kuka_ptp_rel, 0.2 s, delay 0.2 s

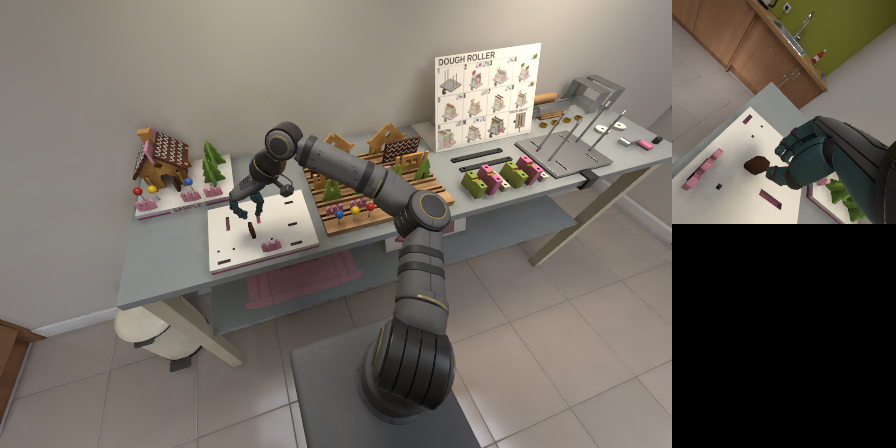R joints 38 86 107 92 -67 73 -29, 483 203 968, 2 3 -100, 11 99 3, 17, tips 13 25 105, 18 54 105, 4 54 105. Torso joints 507. Base. Head -18 52. Camera 12 136 1472, 59 -19 -79, -31 -95 0

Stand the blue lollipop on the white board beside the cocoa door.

PTP_REL {A1 5.58, A2 -2.09, A3 0.03, A4 5.16, A5 -1.89, A6 -2.36, A7 8.90}
GRIP(31.7)
SET_thumb({thumb_x -0.1, thumb_y -2.9, thumb_z 0.0})
SET_index({index_x 0.0, index_y 2.4, index_z 0.0})
SET_middle({middle_x 0.3, middle_y 2.9, middle_z 0.0})
